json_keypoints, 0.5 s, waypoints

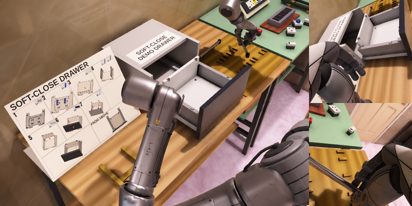R 592 -549 113, 0 -1 -100, -68 -73 0, 6, tips 16 37 134, 26 60 135, 7 60 135, -11 47 60. L 503 193 263, 0 0 -100, -56 83 0, 46, tips 13 -20 134, 25 -82 136, 6 -82 135, -11 -82 131. Base. Camera 66 668 976, 47 -52 -71, -74 -67 0
{"right": {"points": [591.4, -548.6, 233.0, 600.9, -539.7, 113.0, 582.9, -559.1, 113.1], "thumb": [16.3, 37.0, 134.4], "index": [25.8, 59.7, 135.3], "middle": [7.5, 59.6, 135.1], "ring": [-10.8, 46.8, 60.2]}, "left": {"points": [502.7, 193.1, 383.2, 484.3, 220.0, 263.1, 521.6, 165.5, 263.3], "thumb": [13.5, -19.7, 134.3], "index": [24.7, -82.0, 135.6], "middle": [6.3, -81.9, 135.3], "ring": [-11.2, -82.4, 131.3]}, "base": [0.0, 0.0, 0.000]}

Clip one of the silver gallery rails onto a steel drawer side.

{"right": {"points": [571.8, -476.0, 270.4, 580.9, -473.5, 150.3, 561.6, -478.5, 150.4], "thumb": [18.4, 59.6, 126.2], "index": [23.7, 49.3, 131.3], "middle": [5.5, 47.6, 129.1], "ring": [-10.8, 46.9, 60.2]}, "left": {"points": [503.0, 193.5, 382.9, 484.6, 220.4, 262.8, 521.9, 165.8, 263.0], "thumb": [13.8, -19.5, 134.3], "index": [24.7, -82.4, 135.6], "ring": [-11.2, -82.2, 131.3]}, "base": [0.0, 0.1, 0.000]}
